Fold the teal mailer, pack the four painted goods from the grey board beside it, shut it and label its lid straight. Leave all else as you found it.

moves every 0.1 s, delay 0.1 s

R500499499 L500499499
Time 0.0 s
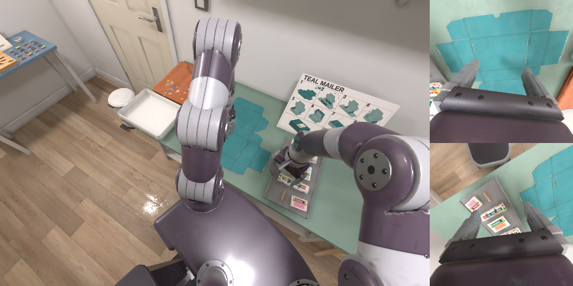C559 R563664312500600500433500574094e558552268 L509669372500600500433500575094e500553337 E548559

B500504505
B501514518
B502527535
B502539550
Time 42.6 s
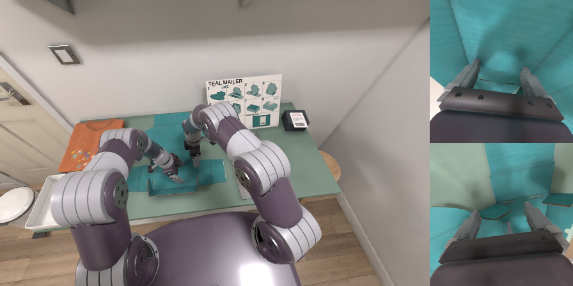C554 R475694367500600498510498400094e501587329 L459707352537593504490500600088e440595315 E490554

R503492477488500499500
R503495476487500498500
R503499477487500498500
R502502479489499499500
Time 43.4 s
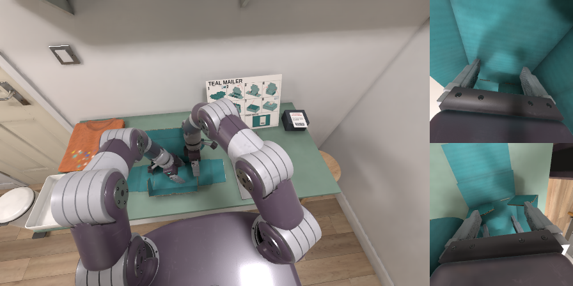C554 R477691351502597477509477403094e501583328 L459707352537593504490500600088e440595315 E490554

R501507495504500500500
R501508496506499500500
R501510498508499500500
R501512501506500500500
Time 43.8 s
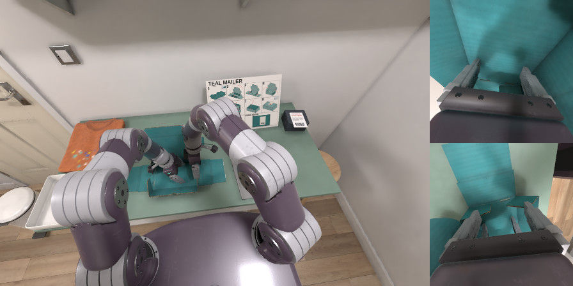C554 R477691350501599486510486402094e501581325 L459707352537593504490500600088e440595316 E490554

R501514503503500500485
R501516506505500500500
R501516507507500500485
R501517506509500500500
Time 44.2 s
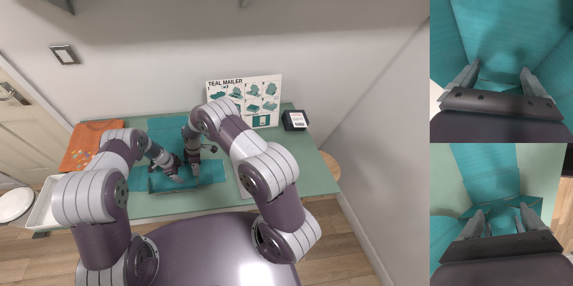C554 R476692352500600492510492401063e501579324 L459707352537593504490500600088e440595316 E490554

R501516505510500500488
R502517504509500500500
R501513503507500501497
R501513501503500500500
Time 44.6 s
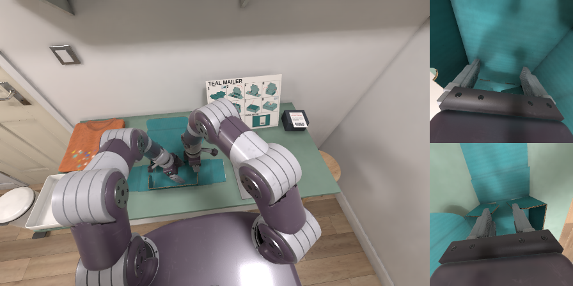C554 R476693355499600507510507401042e500578322 L459707353537593504490499600088e440595316 E490554

hold
hold
R501512500499500500479
R502512499
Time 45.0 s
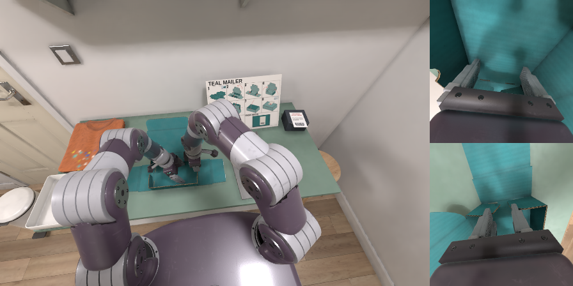C554 R476694354499600509510509401028e500578321 L459707352537593504490500600088e440595316 E490554

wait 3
R500506500
hold
R501506500
R501507500
hold
hold
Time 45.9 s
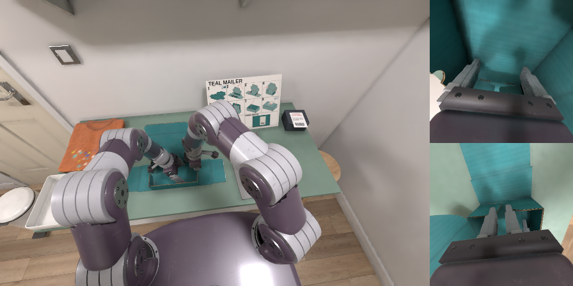C554 R476695354499600509510509401021e500579321 L459707352537593504490500600088e440595316 E490554

R501507499
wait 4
R501507498
hold
hold
R501507498499500499492 L501510499
R501508498 L500507499
L498502498
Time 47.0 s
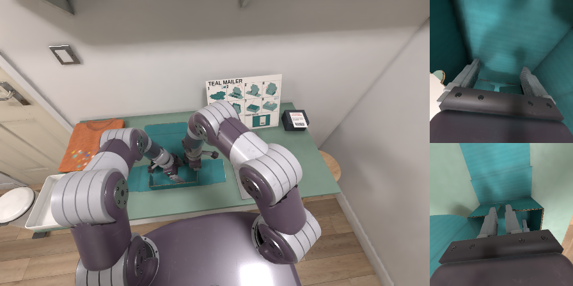C554 R476695354499600509510509401016e500579321 L459707352537593504490500600088e440595315 E490554

R501506498 L496496497499499500460
L491490496498496502460
L487485497497492505460
L482481495495485509481
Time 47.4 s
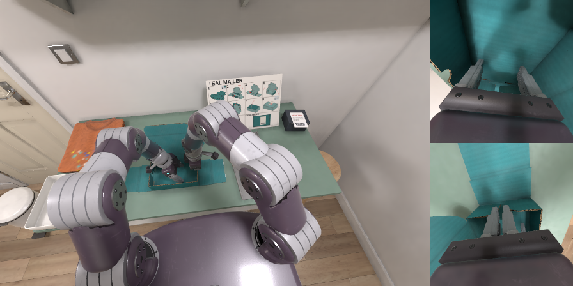C554 R477695352499600509510509401011e500579319 L457705350536593504488501599058e440592313 E490554

L478478494494479512500
L476479493494476511500
L476482494496472510500
L477486495499468509500
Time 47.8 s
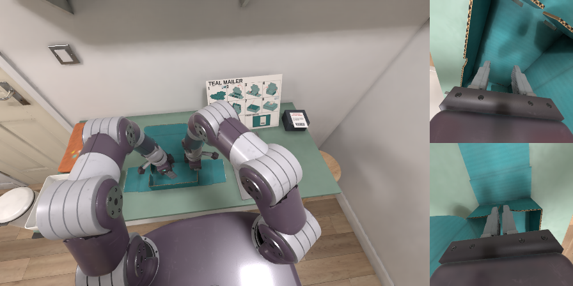C554 R477696353499600509510509401012e500579320 L448697348521598504459505591039e439580311 E490554

L477488495501464507500
L477490494503462506500
L477491495503462506500
L475494496504462502500
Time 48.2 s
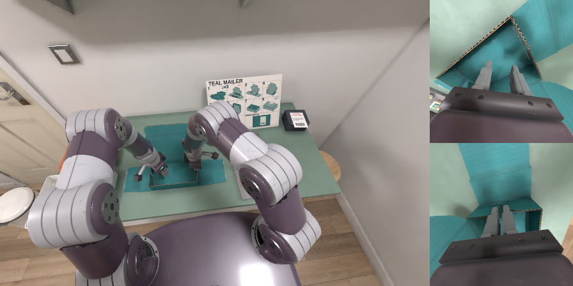C554 R477696353499600509510509401012e500579320 L438691346506599512418498558039e438572309 E490554

L474498498506464498500
L476500499506469497500
L481501499505475497500
L487507500504483498500
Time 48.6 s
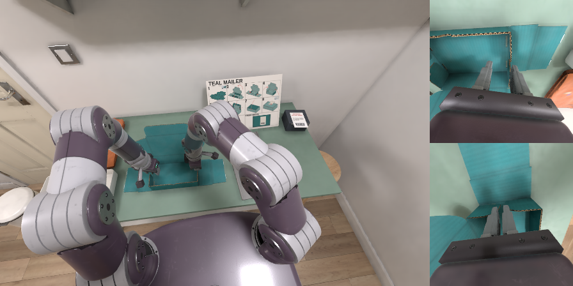C554 R477696353499600509510509401012e500579320 L427690345499598521400497507039e434570306 E490554

L493515502502490499500
L497524506501496499500
L499530507
L500528506
